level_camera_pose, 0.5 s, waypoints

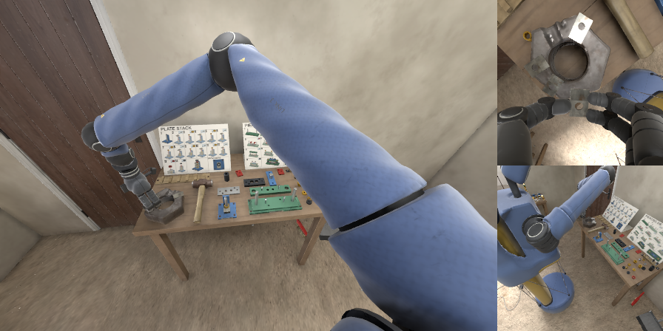R -432 583 461, 1 100 0, 81 -1 -59, 23, tips 0 -25 159, 15 21 160, -15 21 160. Base. Head -14 38. Camera 1503, 0 62 79, 100 0 0
R392646365501600500581499441023t500500500i500500500m500500500 B500500500 E500500

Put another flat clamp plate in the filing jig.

R417638370500600497505497400009t500503499i500497499m500497499
